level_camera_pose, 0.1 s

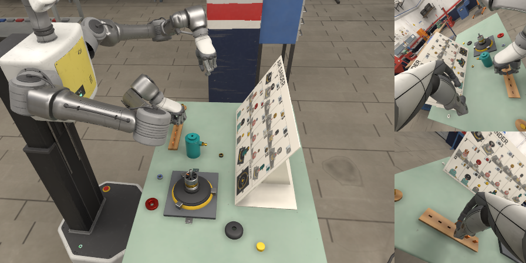R -129 855 1022, 0 100 0, 99 0 -13, 0, tips 19 43 122, 19 58 124, 7 49 68, -11 45 61. L 3 676 1147, 0 100 0, -42 0 91, 14, tips 16 -29 122, 18 -72 124, 7 -47 80, -11 -43 72. Base. Camera 910, -3 66 75, 100 4 0
R468714505500600500599500487000t500500500i500500500m500500500r500500500 L501669537500600500458500591014t500500500i500500500m500500500r500500500 B500500500

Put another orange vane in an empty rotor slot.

R470704499501600500597499477000t500507498i501493497r500501500
